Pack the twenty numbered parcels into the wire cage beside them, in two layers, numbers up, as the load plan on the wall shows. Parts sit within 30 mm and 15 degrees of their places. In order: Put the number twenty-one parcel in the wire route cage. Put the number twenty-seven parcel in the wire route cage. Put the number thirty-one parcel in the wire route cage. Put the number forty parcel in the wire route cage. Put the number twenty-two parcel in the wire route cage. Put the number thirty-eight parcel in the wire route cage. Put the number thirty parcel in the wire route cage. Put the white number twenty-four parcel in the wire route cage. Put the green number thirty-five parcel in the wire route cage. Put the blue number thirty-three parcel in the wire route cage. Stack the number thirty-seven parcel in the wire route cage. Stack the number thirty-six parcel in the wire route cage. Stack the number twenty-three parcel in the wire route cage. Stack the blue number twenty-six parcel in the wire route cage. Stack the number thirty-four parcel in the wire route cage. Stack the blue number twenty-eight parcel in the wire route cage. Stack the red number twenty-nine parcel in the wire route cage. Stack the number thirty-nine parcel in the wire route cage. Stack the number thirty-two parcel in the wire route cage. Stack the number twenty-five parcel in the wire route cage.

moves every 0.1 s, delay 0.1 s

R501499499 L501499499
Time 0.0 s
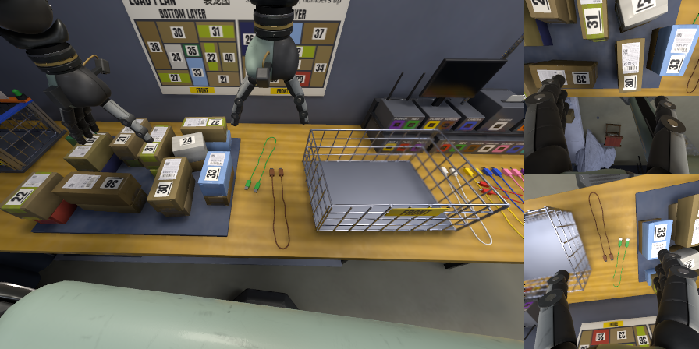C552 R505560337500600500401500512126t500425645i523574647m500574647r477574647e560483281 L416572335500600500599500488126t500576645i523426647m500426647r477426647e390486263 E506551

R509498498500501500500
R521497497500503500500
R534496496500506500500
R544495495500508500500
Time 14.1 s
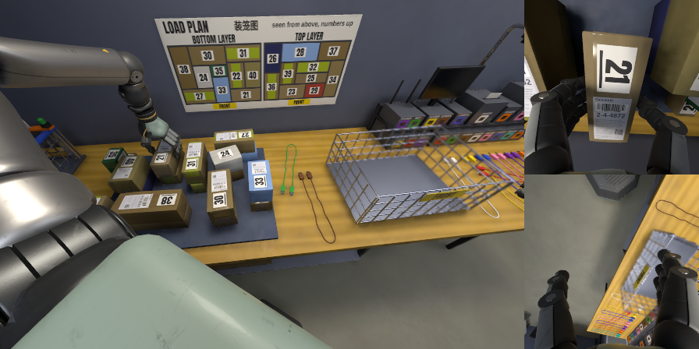C549 R614555276499600500447499585126t500425645i523574647m500574647r477574647e610486201 L407623385500600500400500492067t500543645i523458647m500458647r477458647e392522317 E529549

Lt500486498i500507500m500507500r500507500
hold
L501492498500501500500t500485497i500509499m500509499r500509499
L501479498500503500500i500510499m500510499r500510499
L503466495501508500500
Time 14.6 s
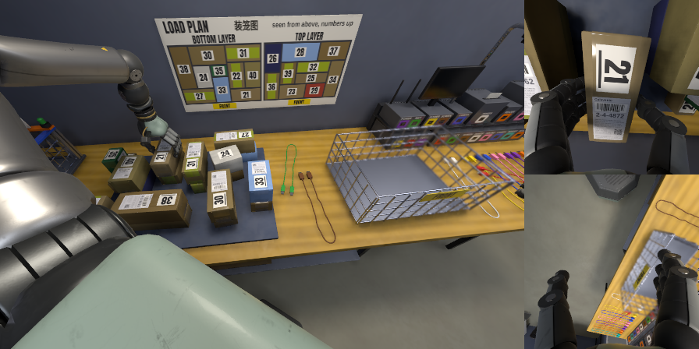C549 R614555276499600500447499584126t500425645i523574647m500574647r477574647e610486200 L407620385500600500400500494063t500540645i523460647m500460647r477460647e393520316 E529549

L506456490501515500500
L509453484500520500500
L514453477500524500500e507466480
L518460471500525501500e508463475
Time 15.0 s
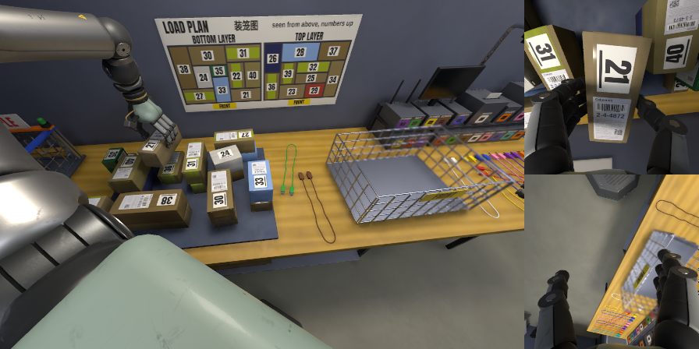C549 R614555276499600500447499585126t500425645i523574647m500574647r477574647e610486200 L411601379501600501403500523063t500541645i523460647m500460647r477461647e393508308 E529549

L521469466500523501500e504472474
L521479467499519500500e499484478
L517489473499515500500e497492485
L511496481500510500500e498496491
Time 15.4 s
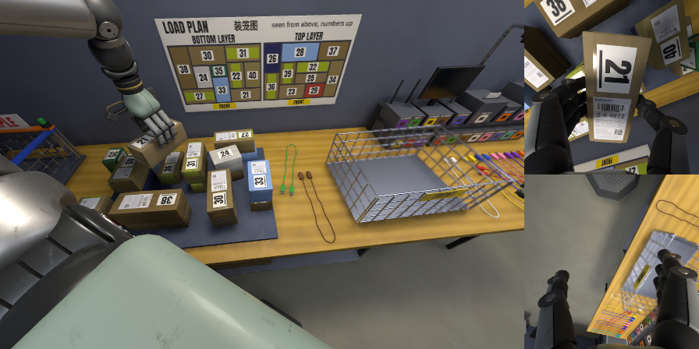C549 R614555276499600500447499585126t500425645i523574647m500574647r477574647e610486201 L420591366500600501414499551063t500541645i523460647m500461647r477461647e392500298 E529549

hold
L501499498499501499500
hold
L500498499500500500500
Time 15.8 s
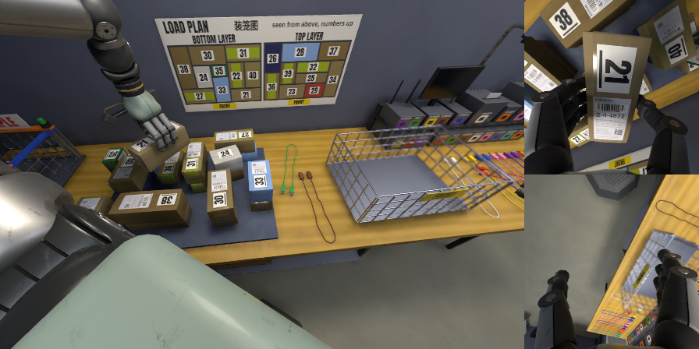C549 R614555276499600500447499585126t500425645i523574647m500574647r477574647e610486201 L421591364500600500416500554063t500541645i523460647m500461647r477461647e392499297 E529549

hold
hold
B503497495
B509492486
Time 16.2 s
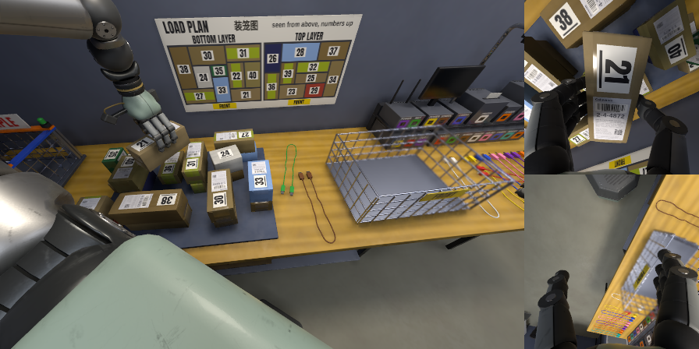C549 R614555276499600500447499585126t500425645i523574647m500574647r477574647e611486201 L421591364500600500416500554063t500541645i523460647m500461647r477461647e393499297 E529549

L503498499 B516485475
B522479465
B528473456
B533468448
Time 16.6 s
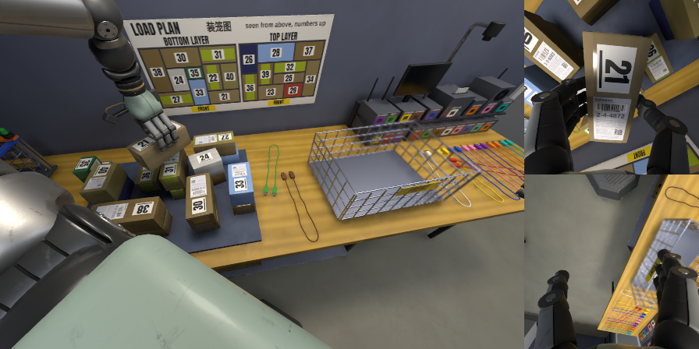C549 R615555276499600500447499585126t500425645i523574647m500574647r477574647e611486201 L422591364500600500416500554063t500541645i523460647m500461647r477461647e393499297 E529549

B537464440
B540459433
B543456428
B545454425
